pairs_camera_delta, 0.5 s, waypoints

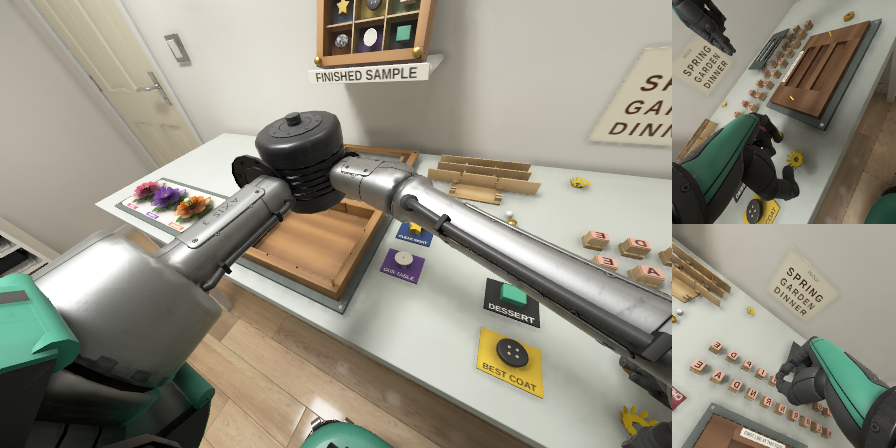R 492 -8 188, 15 72 68, 50 -65 57, 0, tips 14 42 123, 19 52 125, 6 44 68, -10 41 61, -21 40 55. L 297 179 208, 15 71 68, -86 43 -26, 24, tips 17 -20 106, 16 -74 108, 6 -43 74, -10 -40 66, -22 -39 60. Base. Head 31 30. Camera 1165, -15 -71 -69

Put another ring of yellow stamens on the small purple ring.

R: position x=+0 y=+0 z=+0 thumb thumb_x=+0 thumb_y=+3 thumb_z=-1 index index_x=+0 index_y=-3 index_z=-1 middle middle_x=+0 middle_y=+0 middle_z=+0 ring ring_x=+0 ring_y=+0 ring_z=+1 little little_x=+0 little_y=+0 little_z=+0 | L: position x=+1 y=+22 z=+16 rotation rx=+0.3 ry=+1.2 rz=+1.2 grip=-1 thumb thumb_x=+0 thumb_y=+0 thumb_z=+0 index index_x=+0 index_y=+1 index_z=+1 middle middle_x=+0 middle_y=+0 middle_z=-1 ring ring_x=+0 ring_y=+0 ring_z=+0 little little_x=+0 little_y=+0 little_z=-1 | base forward=+0 left=+0 turn_left=+0.0
